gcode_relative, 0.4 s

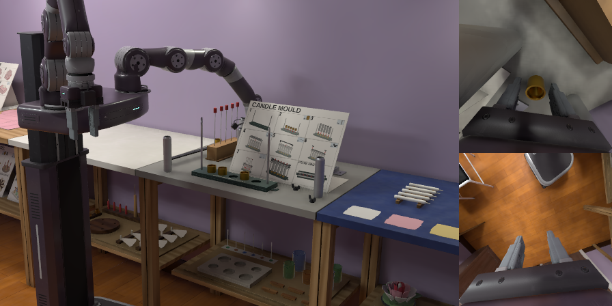R 300 -387 315, 0 0 -100, 42 91 0, 47. L 381 636 23, 13 4 -99, -35 94 0, 57. Base. Camera 1227 -1514 649, -40 88 -26, 91 42 1

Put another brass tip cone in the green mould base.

T2 G91 G1 X-0.3 Y-0.1 Z-0.6 A0.1 B0.1 C0.0 S24.0
